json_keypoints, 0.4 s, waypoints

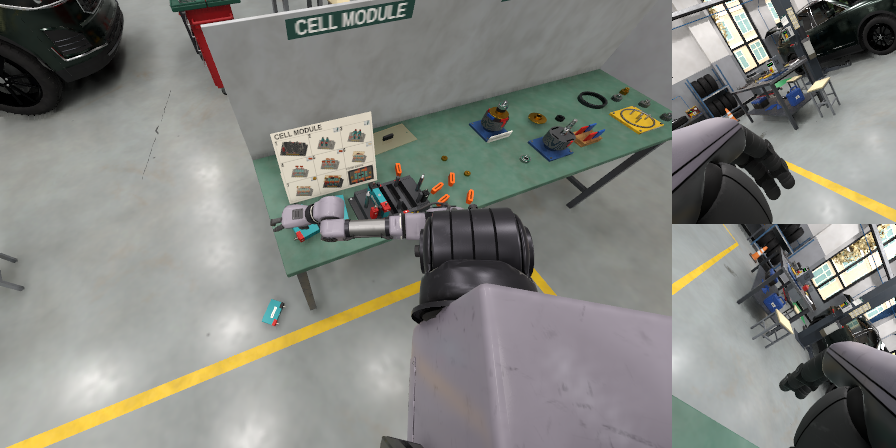R 423 -491 923, 32 -25 -91, 92 31 24, 96, tips 15 -12 123, 26 102 126, 5 106 125, -11 40 66, -27 38 59. L 229 275 985, 30 -14 -94, -95 -10 -29, 42, tips 15 -18 124, 23 -75 125, 5 -75 125, -13 -76 122, -34 -76 109. Base. Camera 173 -67 1715, 10 -51 -86, -98 -19 0
{"right": {"points": [384.8, -460.8, 1033.2, 369.9, -508.5, 909.6, 476.6, -472.5, 937.3], "thumb": [15.1, -12.2, 123.0], "index": [25.5, 101.6, 125.6], "middle": [5.0, 106.0, 125.4], "ring": [-11.3, 39.9, 66.3], "little": [-27.0, 37.5, 59.4]}, "left": {"points": [192.8, 291.5, 1097.9, 199.2, 271.9, 975.7, 258.0, 278.0, 993.3], "thumb": [15.2, -18.3, 123.9], "index": [23.0, -75.1, 125.2], "middle": [5.0, -75.0, 125.3], "ring": [-13.3, -75.8, 121.7], "little": [-34.1, -75.9, 109.3]}, "base": [0.0, 0.0, 0.000]}

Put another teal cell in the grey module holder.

{"right": {"points": [391.2, -545.2, 991.3, 375.3, -613.2, 877.7, 460.1, -534.1, 877.8], "thumb": [15.3, -11.6, 123.3], "index": [26.0, 106.0, 123.8], "middle": [5.0, 105.9, 125.5], "ring": [-11.5, 39.9, 66.4], "little": [-27.3, 37.4, 58.6]}, "left": {"points": [193.1, 291.6, 1097.9, 199.3, 272.1, 975.7, 258.4, 278.3, 993.4], "thumb": [15.3, -18.1, 123.9], "index": [22.8, -74.7, 125.1], "middle": [5.0, -74.3, 125.0], "ring": [-13.4, -75.6, 121.7], "little": [-34.3, -75.6, 109.4]}, "base": [0.2, -0.1, 0.000]}
